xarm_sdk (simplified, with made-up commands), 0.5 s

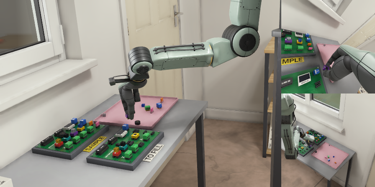R 389 313 83, 4 -2 -100, 93 -37 4, 3, tips 20 40 148, 22 73 150, 8 52 78, -13 50 70. Camera -623 1045 576, 75 -58 -32, -64 -77 -9
arm.set_servo_cartesian([388.6, 312.8, 82.6, 177.6, 0.2, 68.5])
arm.set_gripper_position(22)
arm.move_thumb(19.7, 40.4, 148.4)
arm.move_index(21.8, 72.5, 149.9)
arm.move_middle(8.4, 52.4, 78.5)
arm.move_ring(-13.3, 49.5, 70.4)

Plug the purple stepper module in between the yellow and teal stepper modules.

arm.set_servo_cartesian([301.7, 386.3, 78.3, 178.3, 0.1, 105.3])
arm.set_gripper_position(0)
arm.move_thumb(21.6, 57.8, 142.4)
arm.move_index(24.2, 55.7, 144.0)
arm.move_middle(8.4, 53.7, 75.1)
arm.move_ring(-13.3, 51.9, 67.8)
